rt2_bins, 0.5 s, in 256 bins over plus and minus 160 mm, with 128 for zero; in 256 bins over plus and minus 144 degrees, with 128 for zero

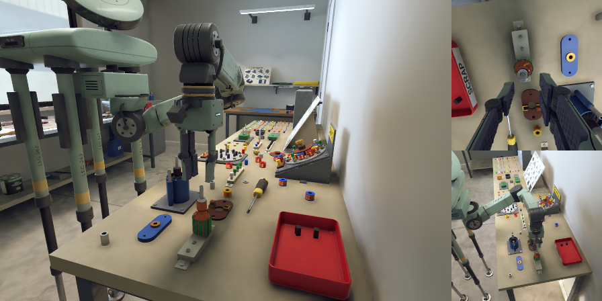R 633 -245 154, 0 0 -100, -100 5 0, 35. Base. Camera 872 -671 331, -38 89 -26, 92 39 1

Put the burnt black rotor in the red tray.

0 57 189 149 128 128 153 182 128 128 128
